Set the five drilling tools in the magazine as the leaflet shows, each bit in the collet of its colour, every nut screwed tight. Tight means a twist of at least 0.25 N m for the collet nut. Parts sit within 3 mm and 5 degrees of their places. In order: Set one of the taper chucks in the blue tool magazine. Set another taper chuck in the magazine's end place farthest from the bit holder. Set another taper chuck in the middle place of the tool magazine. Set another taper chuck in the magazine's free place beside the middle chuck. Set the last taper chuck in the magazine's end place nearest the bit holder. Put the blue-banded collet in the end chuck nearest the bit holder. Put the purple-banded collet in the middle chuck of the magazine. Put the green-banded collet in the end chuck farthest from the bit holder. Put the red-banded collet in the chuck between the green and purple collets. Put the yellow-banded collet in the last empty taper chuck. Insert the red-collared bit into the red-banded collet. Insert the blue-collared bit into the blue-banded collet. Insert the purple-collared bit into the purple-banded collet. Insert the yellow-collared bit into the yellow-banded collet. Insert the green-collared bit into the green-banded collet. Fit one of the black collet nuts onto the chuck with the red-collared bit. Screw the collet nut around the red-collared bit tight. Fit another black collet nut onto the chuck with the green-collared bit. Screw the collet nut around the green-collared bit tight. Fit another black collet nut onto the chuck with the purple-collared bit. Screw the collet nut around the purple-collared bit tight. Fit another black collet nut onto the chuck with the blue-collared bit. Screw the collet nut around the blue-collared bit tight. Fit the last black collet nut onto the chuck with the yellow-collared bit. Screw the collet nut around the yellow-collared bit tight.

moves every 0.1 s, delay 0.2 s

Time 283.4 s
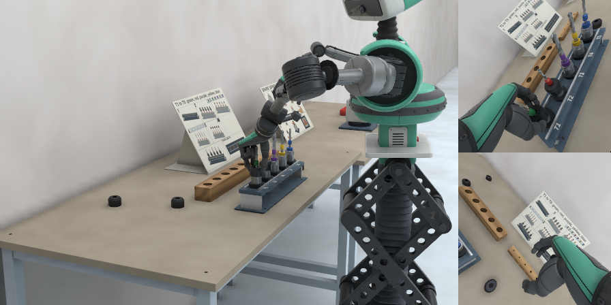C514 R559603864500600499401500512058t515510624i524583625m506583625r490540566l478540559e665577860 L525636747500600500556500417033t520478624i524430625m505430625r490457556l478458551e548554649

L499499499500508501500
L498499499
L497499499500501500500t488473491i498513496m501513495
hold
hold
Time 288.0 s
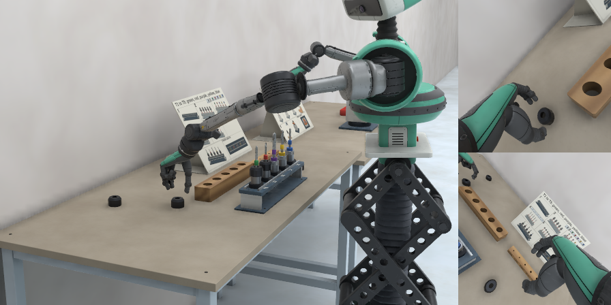C514 R559603864500600499401500512058t515510624i524583625m506583625r490540566l478540559e665577860 L462652748501600500577499436058t514490624i524417625m506416625r490460566l479461560e536567680

L500500500
hold
L500500500t501499500i500501500m500501500
L501506500t501495500i500505500m500505500
L502514500
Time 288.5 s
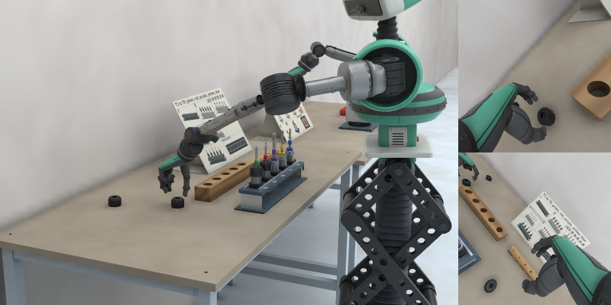C514 R559603864500600499401500512058t515510624i524583625m506583625r490540566l478540559e665577860 L461654748500600500579500439058t514490624i524417625m506416625r490460566l479461560e536568682

L503518501t500495500i500505500m500505500
L501514500t500496500i500505500m500505500
L500508499t500496500i500505500m500505500
L500503500t500496500i500505500m500505500
Lt500496500i500505500m500505500
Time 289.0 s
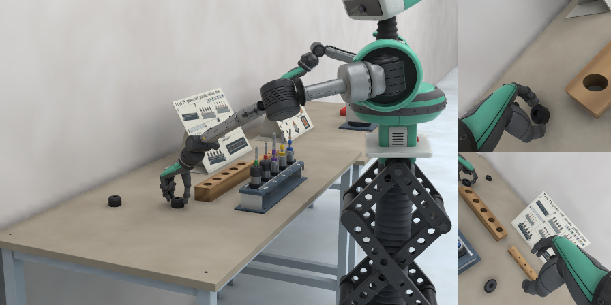C514 R559603864500600499401500512058t515510624i524583625m506583625r490540566l478540559e665577860 L462660748500600500579500439044t515483624i524424625m506424626r490460566l479461560e536572683

Lt500496500i500505500m500506500
Lt500499500i500501500m500501500
Lt501489498i499505499m500505498r500500499l500500498
L500500499t501479495i499509497m500509496r500500497l501500497
L500497499t502474493i499512497m499512496
L500492500r500500497l501499497
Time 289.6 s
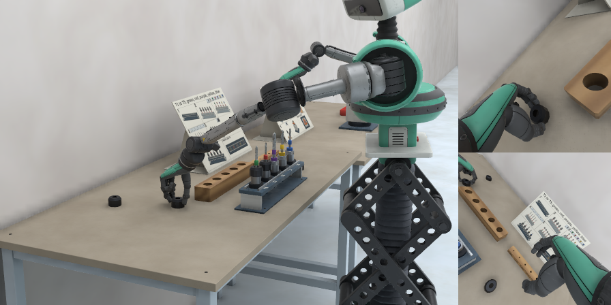C514 R559603864500600499401500512058t515510624i524583625m506583625r490540566l478540559e665577860 L462661748500600500579500439038t515481624i524429626m506428626r490460566l478461559e537573684

L505481503500497500500t502474493i498513497m499513496r500500497
L514470507500492500500l501500498
L526464512500489500500r500500497l500500498e499466484
L536465516500488499500e501470485
L542467519500488499500r500499497l500500498
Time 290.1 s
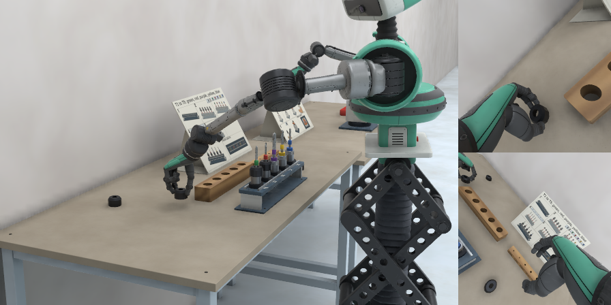C514 R559603864500600499401500512058t515510624i524583625m506583625r490540566l478540559e665577860 L466652750500600500583500445035t515479624i524430625m505429625r490460561l479460555e536565681

L543469520500488499500
L544470520500488500500r500499498l500499498
L544469520500488500500e500483505
L544469521500488499500e500480509
L544469521499488499500r499499499l500499499e500481513
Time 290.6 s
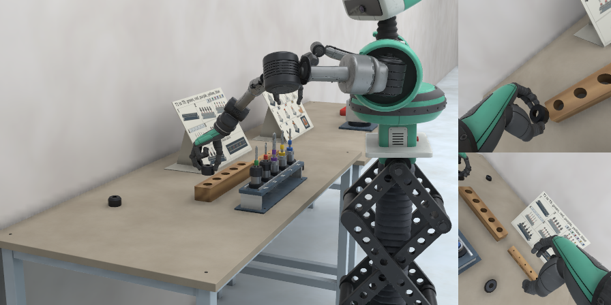C514 R559603864500600499401500511058t515510624i524583625m506583625r490540566l478540559e665577860 L488635759499600500594501465035t515479624i524430625m505429625r490459557l479460552e536553675

Re500500500 L544469520499488499500e500483517
L543468520500488499500e499484521
Re500504500 L545472520499488498500r500498499e500486524
L544467521500488499500e502483529
L545470520499488499500e503484531
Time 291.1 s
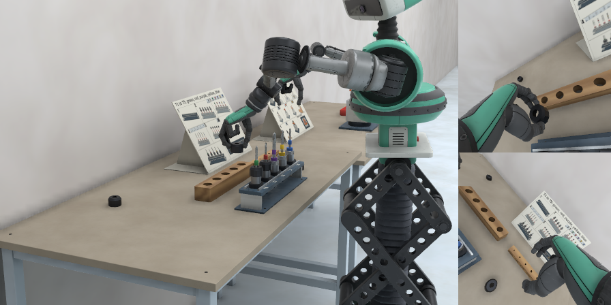C514 R559603864500600499401500512058t515510624i524583625m506583625r490540566l478540559e665577860 L512619769499600501599501486035t515479624i524430625m505429625r490458556l478459551e536544682

L544469520499488499500e505484533
L544477520499489499500
L543491519499489499500
L531510514500491499500
L514528506
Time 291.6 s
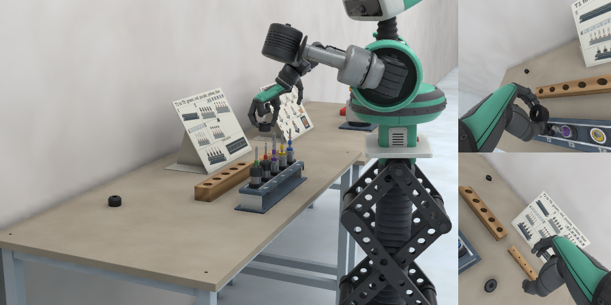C514 R559603864500600499401500512058t515510624i524583625m506583625r490540566l478540559e665577860 L535606779499600500600501508035t515479624i524430625m505429625r490457556l478458551e538536698

L503538501e498517511
L500539499e498516510
L501533499
L501524499
L500512500
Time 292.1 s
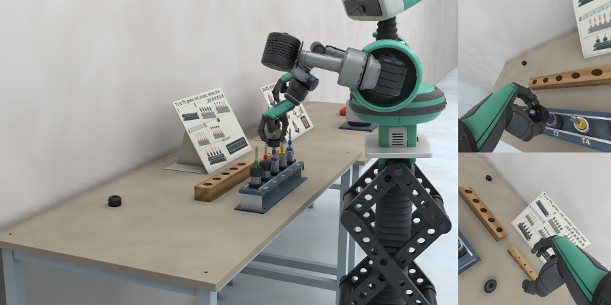C514 R559603864500600499401500512058t515510624i524583625m506583625r490540566l478540559e665577860 L540622781500600500599500514035t515479624i524430625m505429625r490457556l478458551e539543709

L500504500
hold
hold
L500500500
L500502500
L501504499t501474493m501512496
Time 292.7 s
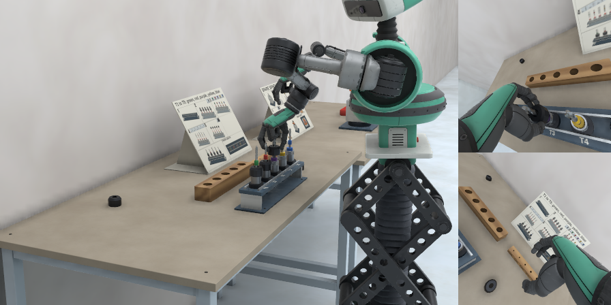C514 R559603864500600499401500512058t515510624i524583625m506583625r490540566l478540559e665577860 L541627781500600500599500514035t515479624i524430625m505429625r490457556l478458551e538547710

L501505499
L501505499
L500505500
L500505500
L501505500
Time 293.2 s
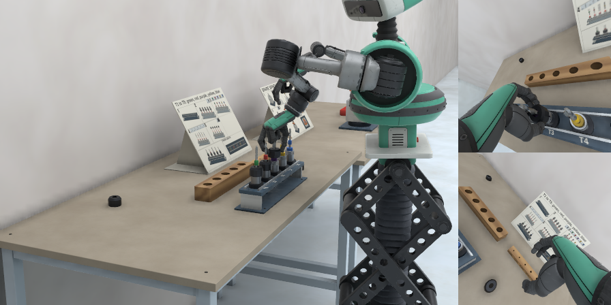C514 R559603864500600499401500512058t515510624i524583625m506583625r490540566l478540559e665577860 L541629781500600500599500514035t514479624i524430625m507429625r490457556l478458551e538548711

L501505500
L500505500
L500505499
L500505499
L500504500
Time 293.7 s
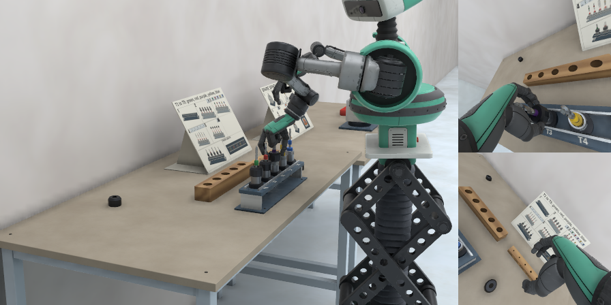C514 R559603864500600499401500512058t515510624i524583625m506583625r490540566l478540559e665577860 L541633781500600500599500514035t514479624i524430625m507429625r490457556l478458551e538550711

hold
L500499500
hold
hold
hold
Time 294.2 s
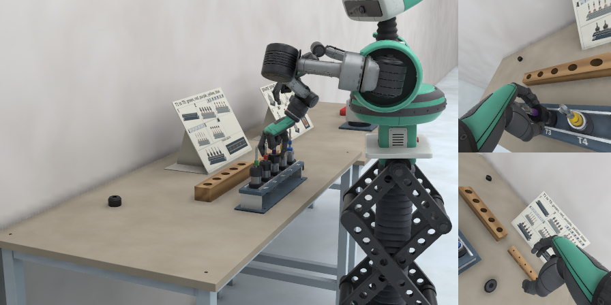C514 R559603864500600499401500512058t515510624i524583625m506583625r490540566l478540559e665577860 L541634781500600500599500514035t514479624i524430625m507429625r490457556l478458551e538551712

Lt503474493
hold
L500500499500501500500
L500500500500517500500
L501500500500538500500e493496469
L501500500500550500500e491502454
L501500499500553500500e493506449
L501500499501553500500
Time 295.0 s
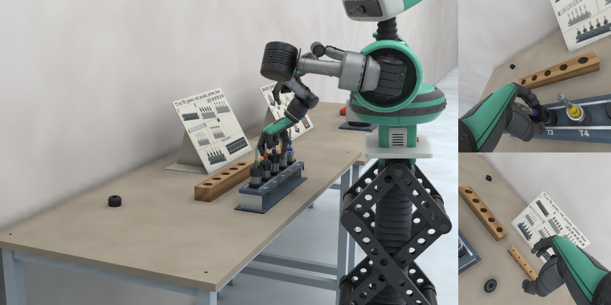C514 R559603864500600499401500511058t515510624i524583625m506583625r490540566l478540559e665577860 L541634781500600500599500487035t515479624i524430625m507429625r490457556l478458551e537550706

L501500499501553500500e502488465
L502499499501551500500
L503500499500548499500
L502499500501540499500e509461514
L501498500501527499500e510464522
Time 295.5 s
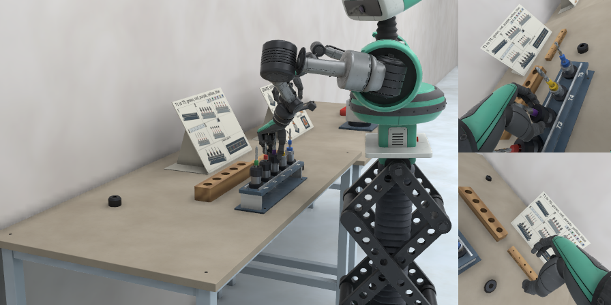C514 R559603864500600499401500512058t515510624i524583625m506583625r490540566l478540559e665577860 L541634781500600499553499415035t516479624i524429625m507429625r490457556l478458551e536546686

L499498500501518500500e507479515
L499498501501515501500
L500499500501515501500
L500499499500515500500
L500499499500516500500e492544479
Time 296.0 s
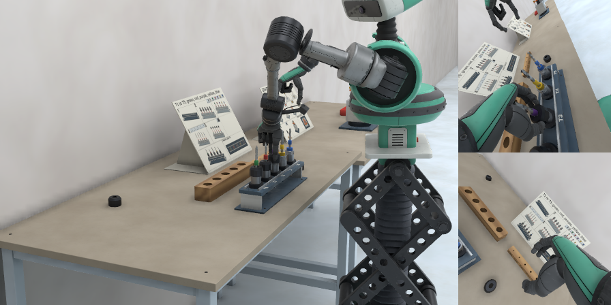C514 R559603864500600499401500512058t515510624i524583625m506583625r490540566l478540559e665577860 L541634782500600500497500400035t516479624i524430625m507429625r490457556l478458551e539534691

L501500499499524500500e495554480
L501500499499535500500e497558493
L500500498500543500500
L501501498500549500500
L501500498500552500500e500517540
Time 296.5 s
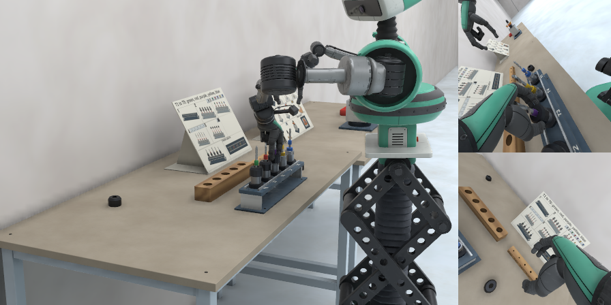C514 R559603864500600499401500512058t515510624i524583625m506583625r490540566l478540559e665577860 L541634782499600499456499410035t516479624i524429625m507429625r490457556l478458551e535559682

L501501499500553500500
L500501499500553500500e505504551
L500500498499553500500
L500500498499554501500
L500500499499554501500e516510543
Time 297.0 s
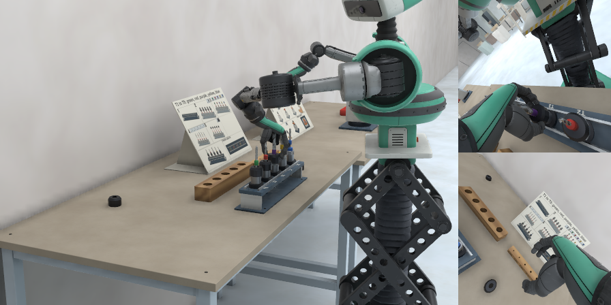C514 R559603864500600499401500512058t515510624i524583625m506583625r490540566l478540559e665577860 L541634782500600501402500482035t515479624i523430625m507429625r490457556l478458551e536569702

L500500499499553501500
L500500498500552501500
L500500498499545501500
L500500499499525501500
L500500499499508501500
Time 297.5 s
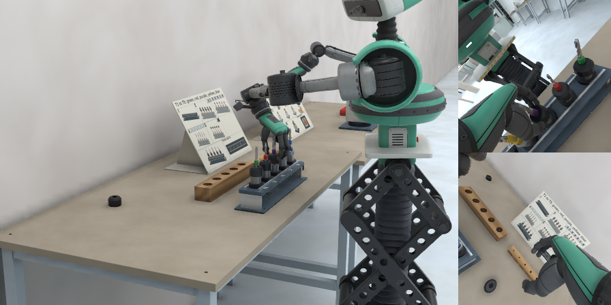C514 R559603864500600499401500511058t515510624i524583625m506583625r490540566l478540559e665577860 L541634781501600501430500572035t516479624i524430625m507429625r490457556l478458551e543571722

hold
hold
L500499499500500500500
hold
hold
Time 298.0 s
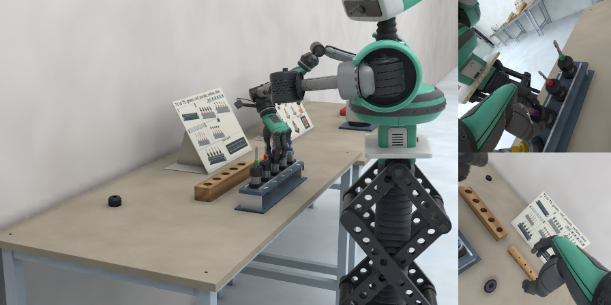C514 R559603864500600499401500511058t515510624i524583625m506583625r490540566l478540559e665577860 L541634781501600500448500585035t516479624i524430625m507429625r490457556l478458551e545570725

Lt499474493
L500500499t499481495i499509498m499508497
Lt500495499i500503499m500502499
L500500499500497502500t500501500i500499500m500499500
L500500499500490502500t500501500i500498500
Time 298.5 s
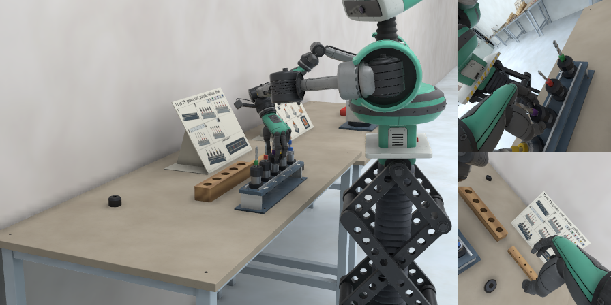C514 R559603864500600499401500512058t515510624i524583625m506583625r490540566l478540559e665577860 L541634781502600500448501586036t516480624i524430625m506429625r490457556l478458551e545570725

L500501499500480501500t501501500i500498500m500498500
L500501499500466500500t501501500i500497500m500497500
L499500499500454500500t501504500i500495500m500494500r500501502l500501501e490508474
L499500498500448500500t500504500i500495500r500502504l500501504
L500500498500447500500t499502500r500503505l500501503e487508457
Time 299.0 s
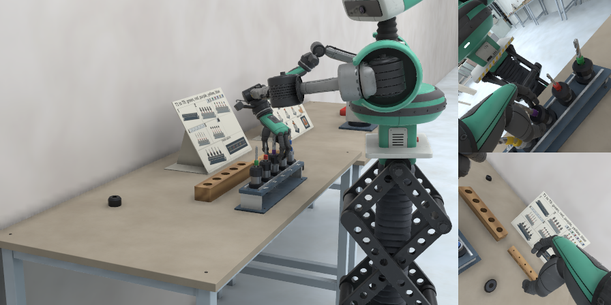C514 R559603864500600499401500511058t515510624i524583625m506583625r490540566l478540559e665577860 L541634781500600500420499560043t516484624i524426625m507426625r490457556l478458551e543572722

L500500499500447499500t499499500r500501506l501501505
L500499500501447500500e492505449
L500499500501447500500r500500504l500500503
L500499499501447500500l500500502e498499448
L500500499501447500500r500500502
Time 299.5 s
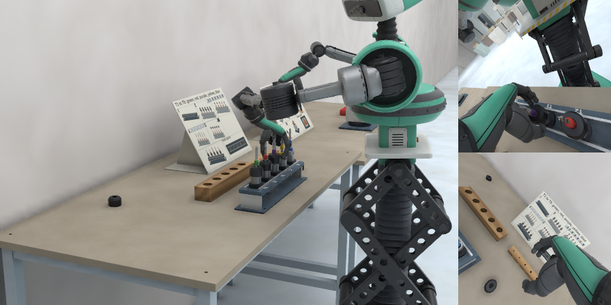C514 R559603864500600499401500511058t515510624i524583625m506583625r490540566l478540559e665577860 L541634781499600499406499467048t516485624i524422625m507422625r490459563l478460557e537576700

L500499500501448500500l501500501
L500499501501452500500r500500501l501500501e502486468
L501499501501456500500
L501499500501458501500l500501501e502492485
L501500500500459501500
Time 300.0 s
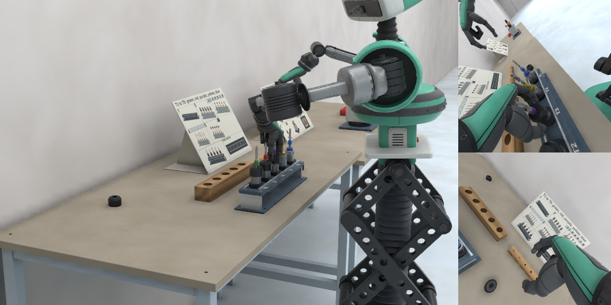C514 R559603864500600499401500511058t515510624i524583625m506583625r490540566l478540559e665577860 L541634781500600499470499404048t516485624i524422625m507422625r490459566l479460559e537573677

L501500500500459500500
L501500501500455500500
L500500501500450501500
L500499501500448502500
L500499501499447502500e500519538
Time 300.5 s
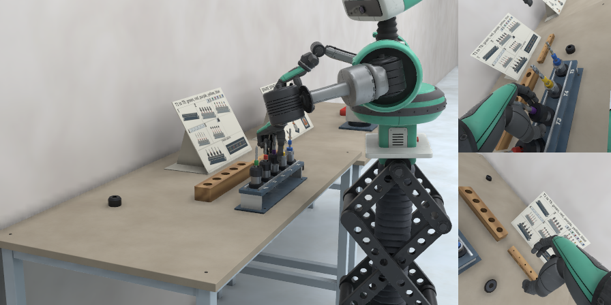C514 R559603864500600499401500512058t515510624i524583625m506583625r490540566l478540559e665577860 L541634781501600499549499413048t516485624i524422625m507422625r490460566l478461560e538574675

L500500501499447501500
L500500501499447501500
L500499500498447501500e510516549
L501499500498447501500e506498550
L501499501498448500500e499471550
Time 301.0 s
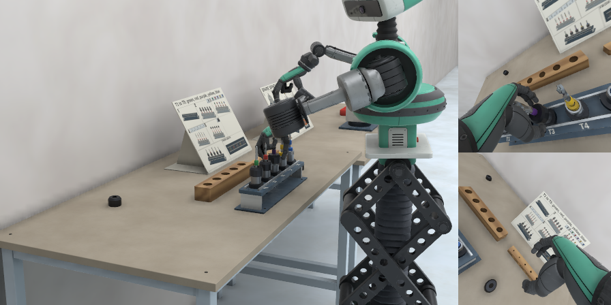C514 R559603864500600499401500512058t515510624i524583625m506583625r490540566l478540559e665577860 L541634781501600501600499492048t516485624i524422625m507422625r490460566l478461560e540586693

L500499500498451500500e497457545
L498497500499468501500e499469528
hold
hold
hold
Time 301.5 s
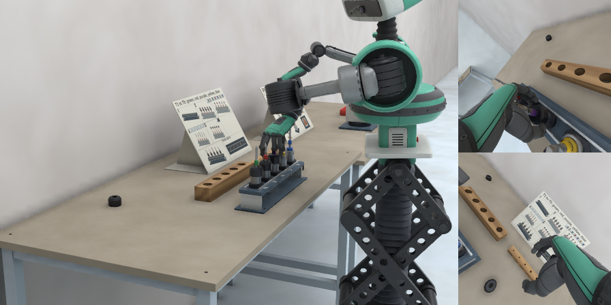C514 R559603864500600499401500512058t515510624i524583625m506583625r490540566l478540559e665577860 L540634782500600501577500563048t516485624i524422625m507422625r490460566l478461560e541575715

L501499500t499497500i500503500m500503500
L502498500t499495500i500505500m500505500
Lm500505500
L501499500500501500500t500496500i500505500m500505500
Lt500501500i500505500m500505500
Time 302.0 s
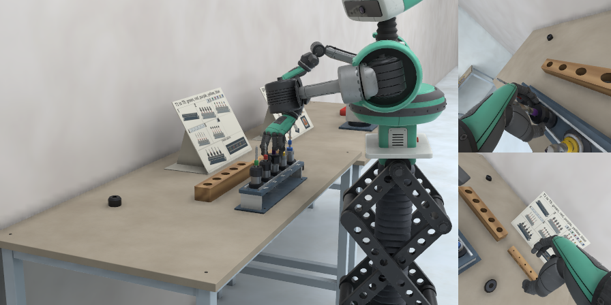C514 R559603864500600499401500511058t515510624i524583625m506583625r490540566l478540559e665577860 L541634781500600500578500563041t515482624i524426625m507425625r490460566l478461560e541575716

L500500500500505500500t501500500i499500500m500501500
L500500501500523500500t501490498i499504499m500504498r500500499l500500499e492477491
L500499501500543500500t501479496i499508498m499508497r500500497l501500497e487465478
L501499500500552499500t501477494i499511497m499512496
L501499499500554499500t501476494i499511498m500512496r500500497l501499497
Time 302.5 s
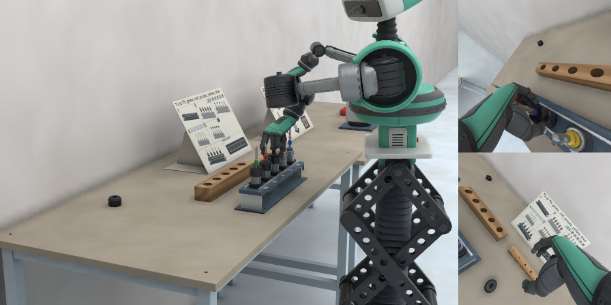C514 R559603864500600499401500512058t515510624i524583625m506583625r490540566l478540559e665577860 L541634782500600500590500543037t516480624i523428625m506428625r490460565l478461559e540571714

L501499499501555500500m500513496r500500497l501499497
L501499499501555500500t500477494
L501499499501555500500r500500497l500500498e499483456
L501499499501554500500l500500498
L501499498501552499500i499512497r500499497l500500498
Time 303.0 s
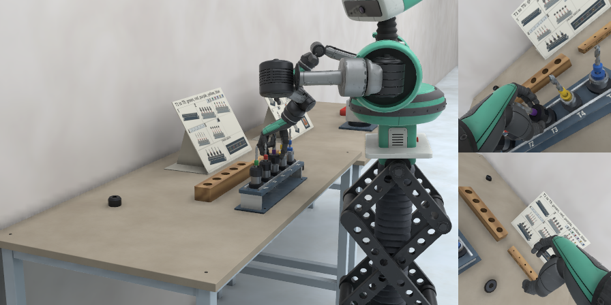C514 R559603864500600499401500511058t515510624i524583625m506583625r490540566l478540559e665577860 L541634782500600499585500447035t516478624i524428625m506428625r490460561l479460554e535560694

L502499498501549499500e504474486
Re500501500 L501499499501541499500
L501499499501531500500r500499498l500499499
L500499500501525500500
L499498500500523500500e499505500
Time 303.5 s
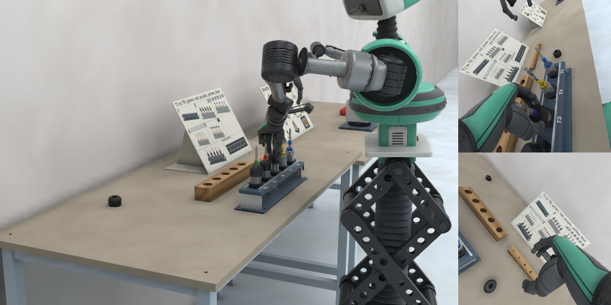C514 R559603864500600499401500512058t515510624i524583625m506583625r490540566l478540559e665576860 L542634781500600499520499402035t516478624i524429625m506428625r490459558l479460552e536547683

L499499500500525500500t500478494i498510498r499499499l500499499e496535488
L500499499500530500500t500485496i499507498m500509497e497554483
L500499498500535500500t500484496e500556493
L500500498500539499500r500499500
L501500499500545500500t500481495i499509498m500511496
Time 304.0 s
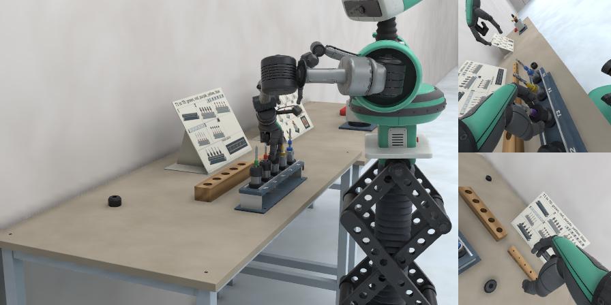C514 R559603864500600499401500511058t515510624i524583625m506583625r490540566l478540559e665577860 L542634781499600499465499406035t515478624i524429625m506428625r490458556l478459551e535556680

L500500499500551500500t501479494i499511498m500513496
L500500499500555500500t501477494
L500500499500555500500m500513496e503502554
L501500499500555500500
L501500499499555501500
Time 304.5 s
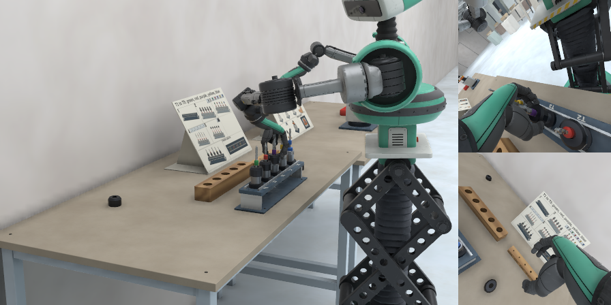C514 R559603864500600499401500512058t515510624i524583625m506583625r490540566l478540559e665577860 L541634781500600500409500459035t514478624i524429625m506428625r490457556l478458551e536571694

L501500499499555501500
L501500499499555501500
L500500499499555501500e514499533
L500500499499549501500
L501500499499528501500e506502511
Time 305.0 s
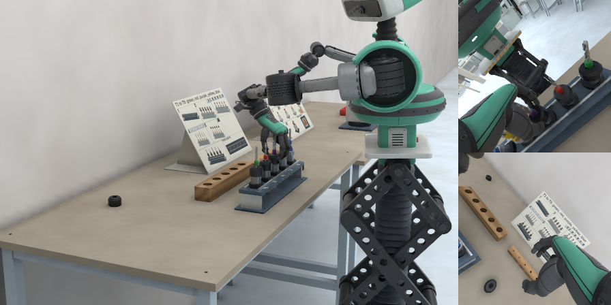C514 R559603864500600499401500512058t515510624i524583625m506583625r490540566l478540559e665577860 L541634781501600501417500555035t515479624i524430625m506429625r490457556l478458551e541570719

L501500499499510501500
hold
hold
L501499500500500500500
hold
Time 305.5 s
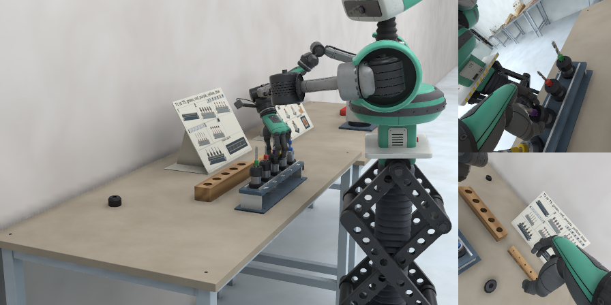C514 R559603864500600499401500511058t515510624i524583625m506583625r490540566l478540559e665577860 L541634781501600500450500586035t515479624i524430625m506429625r490457556l478458551e545571725

hold
L500500499
Lt501481495i498507498m500509497
Lt500494499i499503499m500503499
L501500498500498502500t500501500i500499500m500499500
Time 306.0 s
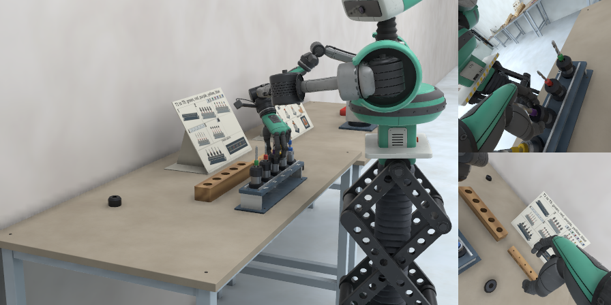C514 R559603864500600499401500512058t515510624i524583625m506583625r490540566l478540559e665577860 L541634781502600501450500586035t515479624i524430625m506429625r490457556l478458551e545571725

L501500498499491502500t500501500
L500500499499481501500t500501500i500498500m500498500
L500501499500467501500t500501500i500497500m500497500
L499501498500454501500t500503500i500494500m500494500r500501501l500501501e490508474
L499501498500448501500r500500503
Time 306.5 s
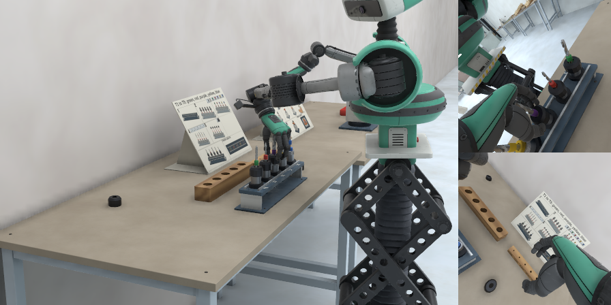C514 R559603864500600499401500512058t515510624i524583625m506583625r490540566l478540559e665577860 L541634781501600500438500579040t515483625i524428625m506427625r490457556l478458551e544572724

L499500498500446501500m500497500r500502506l500501504
L500500499500446500500t500500499r500501503e489509452
L499500500500446500500t500499500r500503504l501501506
L499500500500446500500r500502504
L500500499501446500500l501501504e498502447
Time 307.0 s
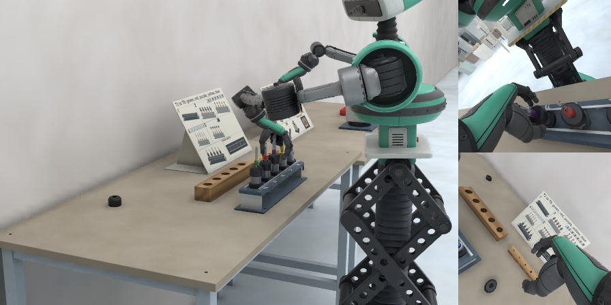C514 R559603864500600499401500511058t515510624i524583625m506583625r490540566l478540559e665577860 L541634781499600500400499500048t515485624i524423625m506422625r490459561l478460554e539577706

L500500499501446501500
L500500499501447501500r500499501
L500499500501450500500r500499501
L501499501501454500500
L501499501501456501500
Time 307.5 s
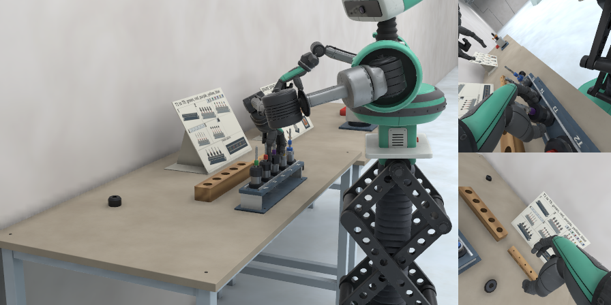C514 R559603864500600499401500511058t515510624i524583625m506583625r490540566l478540559e665577860 L541634781500600498453498412047t515484625i524423625m506422625r490460565l479461559e538578680

L501499500501457501500
L501499500501457500500
L501500500500454500500
L500500501500449501500
L500499502500447502500
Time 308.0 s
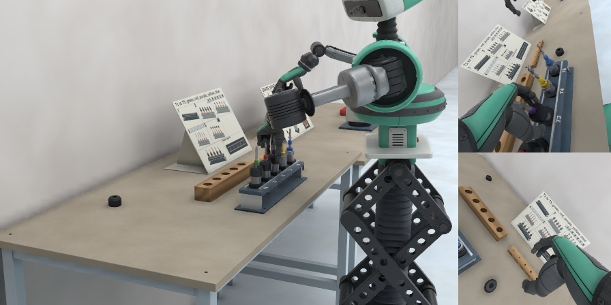C514 R559603864500600499401500512058t515510624i524583625m506583625r490540566l478540559e665577860 L541635781501600499533499405048t515484625i524422625m506422625r490460566l479461559e539577673

L500499502499447502500
L500499501499447501500e505520546
L500499500499448501500
L501500500499451501500e510515546
L501500500499454501500e504497544
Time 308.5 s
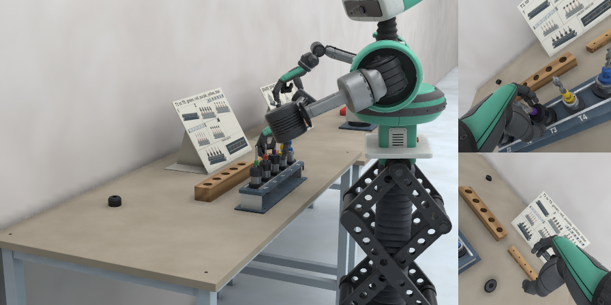C514 R559603864500600499401500512058t515510624i524583625m506583625r490540566l478540559e665577860 L541634781501600500594499465048t515484625i524422625m506422625r490460566l479461559e541589689

L501500501498453500500e492462546
L499498500498451500500e490443547
L498497499499463501500e496457533
L499497499499483501500
hold
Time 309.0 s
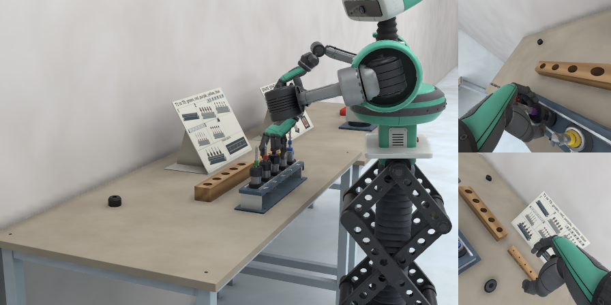C514 R559603864500600500401500512058t515510624i524583625m506583625r490540566l478540559e665577860 L541635781501600501586499551048t515484625i524422625m506422625r490460566l479461559e541580712

hold
Lt500499500m500501500
L500500502t500495500i500504500m500505500
L500500502500501500500
Lt500495500i500504500m500505500
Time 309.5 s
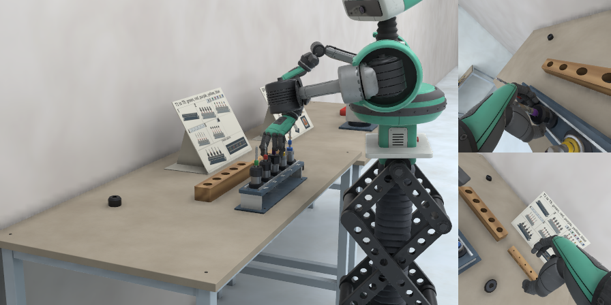C514 R559603864500600499401500511058t515510624i524583625m506583625r490540566l478540559e665577860 L541634781500600500577500563047t515484625i524422625m506422625r490460566l479461559e541575716

L500499499500501500500t500501500i500504500m500505500
L500499499500505500500t500501500i500504501m500501500
L500499500500523500500i500504501
L500500501500542500500t500495499i499501500m500503499e488480476
L500500500500552499500t501485497i499505498m500508498r500500498l500500498
